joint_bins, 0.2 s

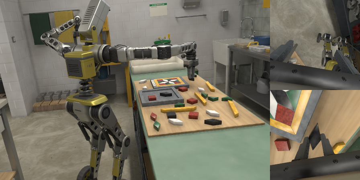R joints 94 78 -96 70 -89 89 -83, 414 -572 941, 0 -1 -100, 96 -27 0, 30. L joints 170 72 -129 115 -54 115 -137, 281 339 1179, 0 0 -100, 0 -100 0, 110. Torso joints 398. Base. Camera -1076 -1127 1368, 78 55 -31, 55 -83 -8

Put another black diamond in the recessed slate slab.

130 158 133 175 124 136 164 47 128 128 128 128 128 128 128 255 128 128 128 128
